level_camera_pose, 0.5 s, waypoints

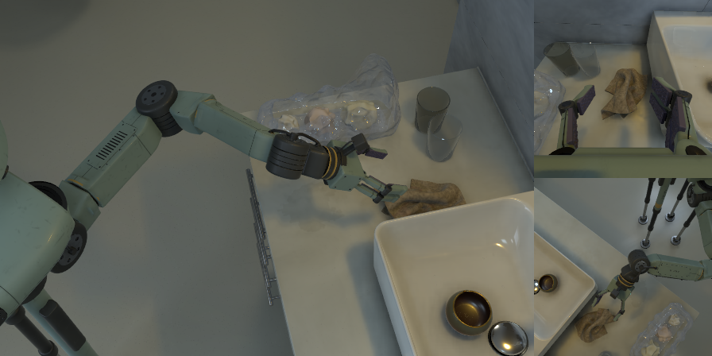R 180 1180 788, 82 55 19, 23 0 -97, 88. Camera 2127, -5 83 55, 100 6 0
R545795447582555519523500403088

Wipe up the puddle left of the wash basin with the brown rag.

R539791447581555519523500403091
